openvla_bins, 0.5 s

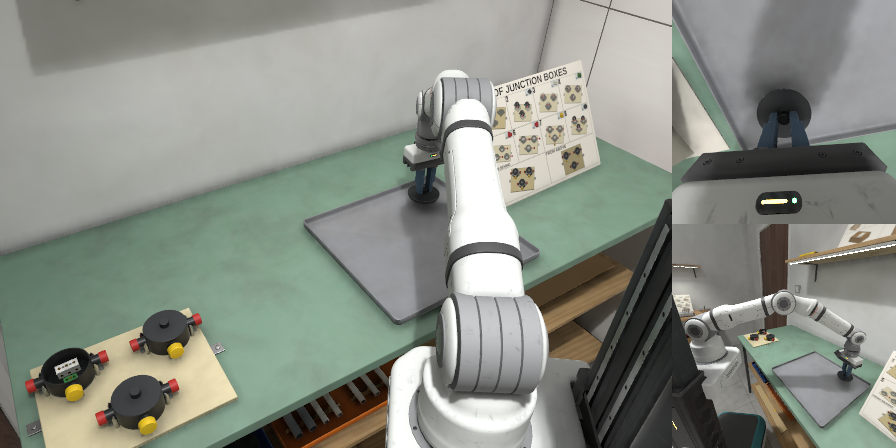R 222 -92 1389, 0 79 61, -92 24 -31, 16. Base. Camera 824, 0 -80 -60

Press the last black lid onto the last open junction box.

65 138 76 128 124 125 1 128 128 128
